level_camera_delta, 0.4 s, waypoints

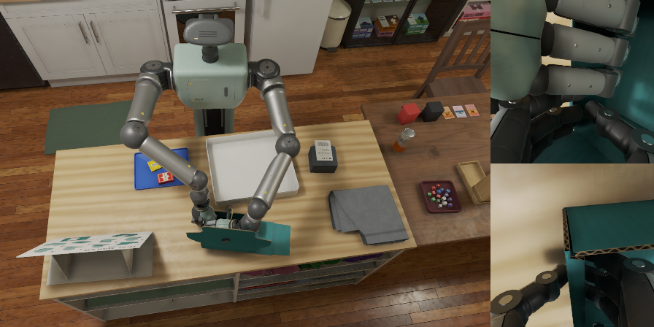R -107 1553 567, 5 98 -19, 99 -7 -8, 4, tips 0 -10 142, 23 11 145, 0 11 145, -23 11 145. L -98 1500 511, -76 65 3, 64 76 -10, 2, tips 0 22 145, 23 3 137, 0 3 137, -23 -5 141. Base. Camera 1584, 4 87 49, 100 -4 0

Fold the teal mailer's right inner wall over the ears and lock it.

R497504500500501501496t500517491i500490496m500489496r500488495 L503501500499500500524t500500500i500477509m500476510r500485505 B500500499
